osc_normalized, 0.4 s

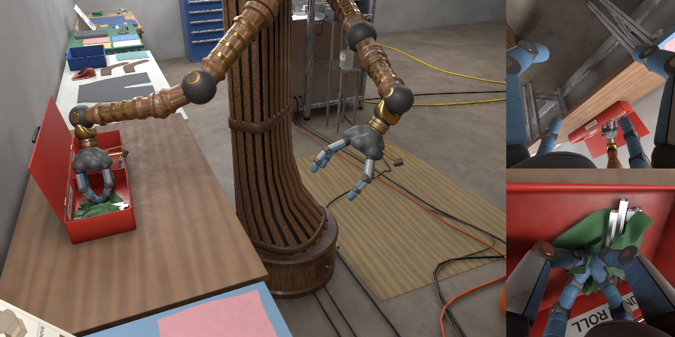R -325 -828 874, 29 -29 -91, 0 -95 30, 8, tips 0 -18 174, 10 -1 172, 0 10 172, -10 0 172. L 406 -547 990, -44 -40 -81, 70 -72 -2, 160, tips 0 89 179, 90 0 179, 0 -90 179, -90 0 179. Base. Camera 643 -1505 1599, -41 76 -51, 89 46 -3

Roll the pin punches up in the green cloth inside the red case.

[-0.006, 0.009, -0.013, 0.000, 0.000, 0.000, 1.00, 0.000, 0.000, 0.000, 0.000, 0.000, 0.000, 0.000, -0.006, -0.002, 0.007, -0.005, -0.004, 0.000, 0.000, 0.000, 0.000, 0.000, 0.000, -0.63, 0.000, 0.000, 0.000, 0.000, 0.000, 0.000, 0.000, 0.000, 0.000, 0.000, 0.000, 0.000, 0.000, 0.000, 0.000]
